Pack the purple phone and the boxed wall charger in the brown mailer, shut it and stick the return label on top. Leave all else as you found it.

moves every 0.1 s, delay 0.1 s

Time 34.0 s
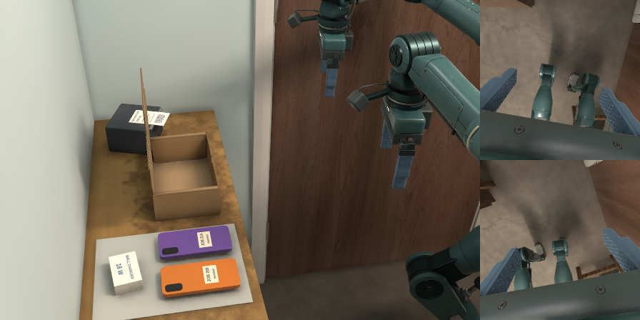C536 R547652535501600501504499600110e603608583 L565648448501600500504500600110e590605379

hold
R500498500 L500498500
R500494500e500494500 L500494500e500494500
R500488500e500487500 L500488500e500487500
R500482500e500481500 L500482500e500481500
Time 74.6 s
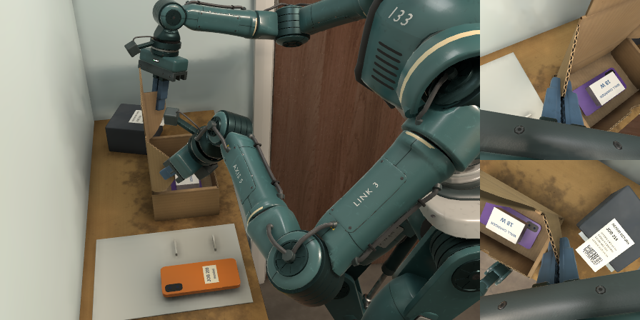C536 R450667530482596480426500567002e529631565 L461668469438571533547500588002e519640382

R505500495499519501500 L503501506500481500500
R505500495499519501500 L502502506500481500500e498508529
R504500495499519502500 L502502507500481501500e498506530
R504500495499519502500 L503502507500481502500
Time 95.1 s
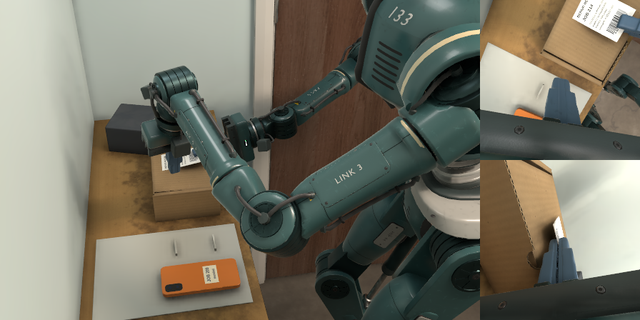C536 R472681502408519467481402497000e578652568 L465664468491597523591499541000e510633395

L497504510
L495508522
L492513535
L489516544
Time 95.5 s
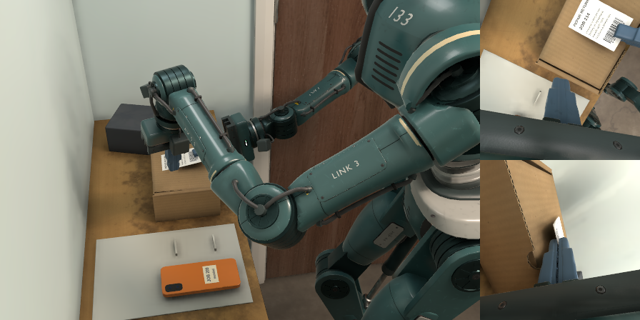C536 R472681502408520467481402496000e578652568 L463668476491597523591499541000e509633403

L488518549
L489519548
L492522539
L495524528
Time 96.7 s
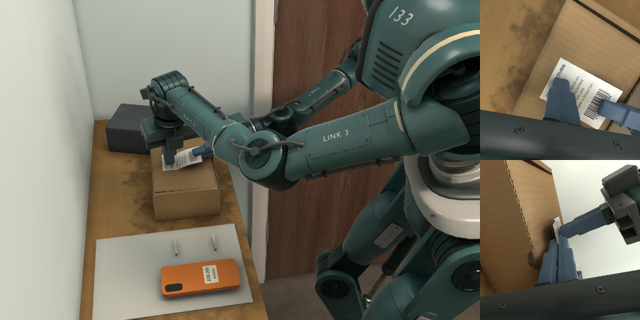C536 R472681502408520467481402496000e578652568 L458683500490597523591499541000e510629428

R500500500500500500508
hold
hold
R502500501
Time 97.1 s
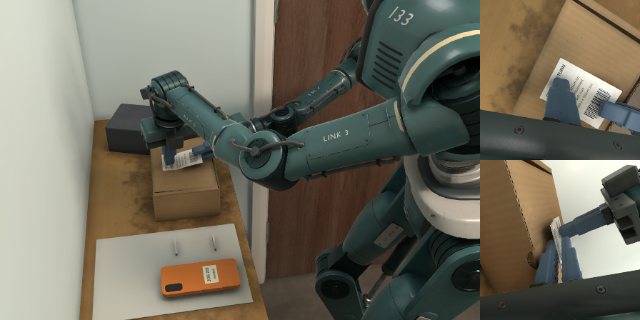C536 R472681502408519467481402496006e578652568 L458683500490597523591499541000e510629428

R507499502
R514498503 L500501500
R521497505 L500495500
R529495510 L508493501
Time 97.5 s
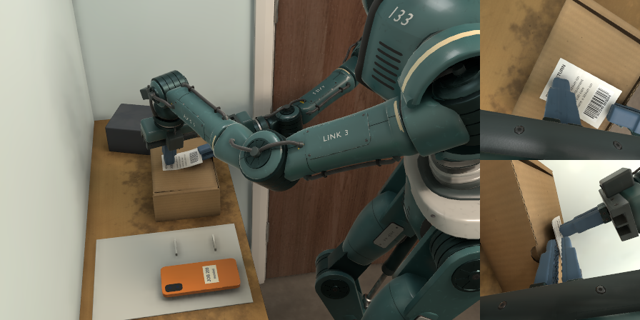C536 R478680503408520467480402496006e583650570 L458682500491597523591499541000e510629428

R535491516 L521494503
R537487523 L524501504
R533482529e526464528 L513506503
R524481530500500500540e516462528 L503508500
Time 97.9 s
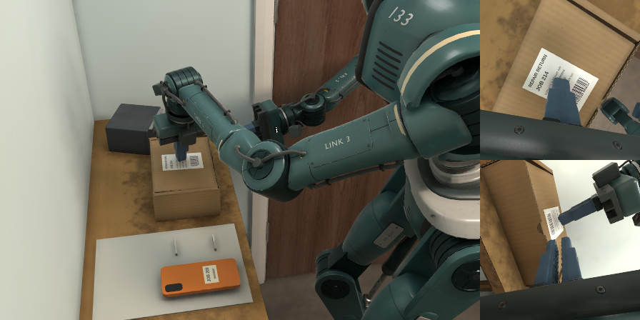C536 R493675513408520467480402496006e595639580 L465682501490597523591499541000e511633426

R514484525500500500540e508467522 L500507500
R506489516500500501540 L500505500
R501495507500500501540
R499499502499500500534 L500501500
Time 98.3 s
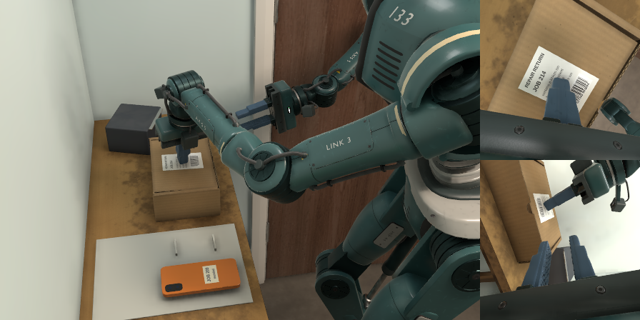C536 R497670520408520467481402496035e597629586 L465683501490597523591499541000e512633426

L500495500
L507492501
L521494503e501505493
L524501504
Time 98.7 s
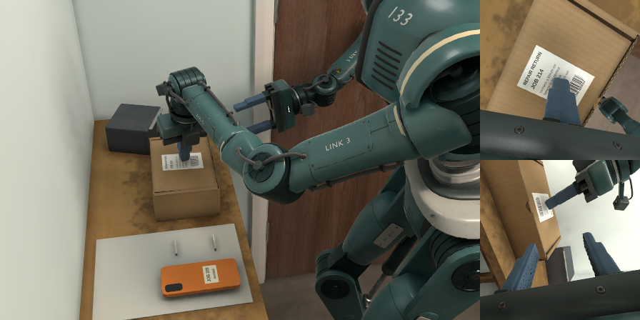C536 R497670520408520467480402497060e597629586 L469681502490597523591499541000e512634424

L513506503
L503508500
L500507500
L500505500
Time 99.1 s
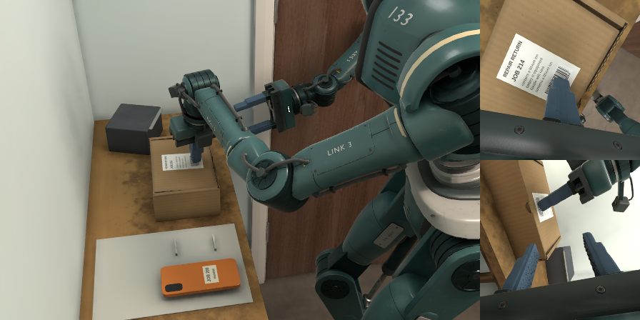C536 R497670520408520467480402497060e597629586 L473684502490597523591499541000e513636423

hold
hold
L500497500
L501489499
L506476494
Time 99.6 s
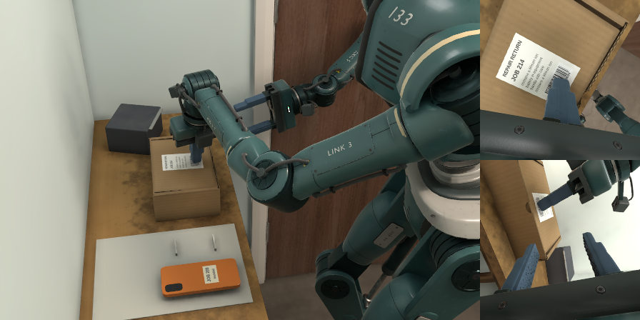C536 R497670520408520467480402497060e597629586 L473682502491597523591499541000e513636423

L513468487500500500540
L520466479500501500540
L525467473500500500540
L528468471499500500540
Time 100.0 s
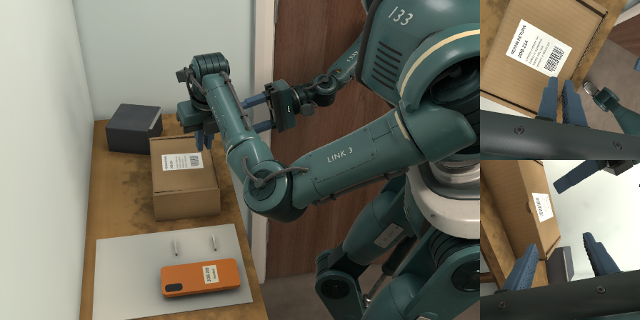C536 R497670520408520467480402497060e597629586 L481668494490597524591499541017e512636414

L527471473499500500540
L521478479500500499540
L515485486500500499535e496495486
L508493493e495493492
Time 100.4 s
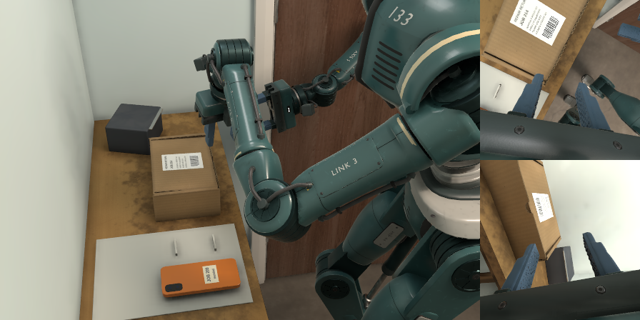C536 R497670520408520467480402497060e597629586 L490658485490597523591500541053e511636406

hold
L500500500
hold
hold
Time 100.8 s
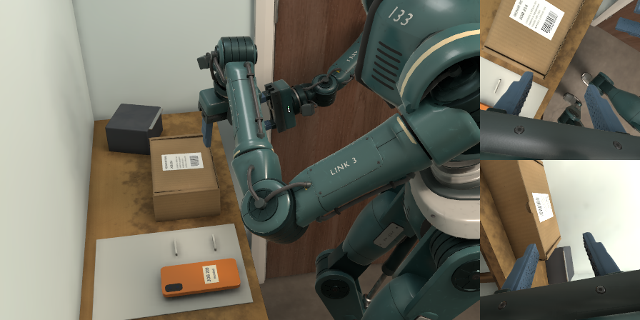C536 R497670520408520467480402497060e597629586 L490657484490597523591500541070e511635405

hold
hold
hold
hold
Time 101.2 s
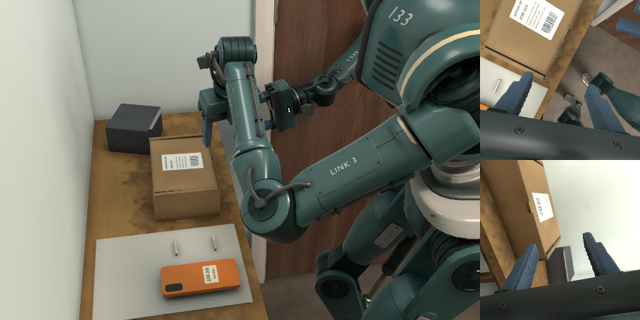C536 R497670520408520467480402497060e597629586 L490657484490597523591499541070e510635405

hold
hold
hold
hold
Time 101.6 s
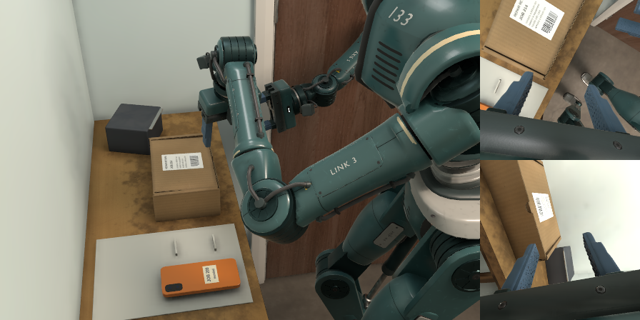C536 R497670520408520467480402497060e597629586 L490657484490597523591499541070e510635405

done
